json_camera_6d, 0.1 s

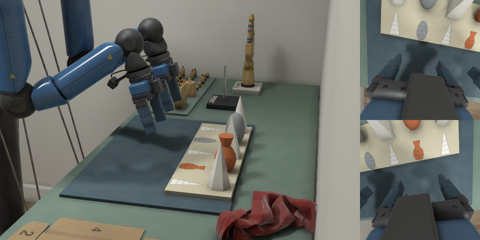R -65 8 1486, 29 93 24, -22 31 -93, 93. L -22 -54 1672, 29 93 24, -22 31 -92, 94. Base. Camera 1382, 1 -95 -32
{"right": {"position": [-0.065, 0.008, 1.486], "rotation": [0.932, -0.218, -0.291, -0.217, 0.309, -0.926], "gripper": 0.093}, "left": {"position": [-0.022, -0.054, 1.672], "rotation": [0.933, -0.212, -0.292, -0.218, 0.311, -0.925], "gripper": 0.094}, "base": [0.000, 0.000, 0.000]}

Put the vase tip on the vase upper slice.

{"done": true}
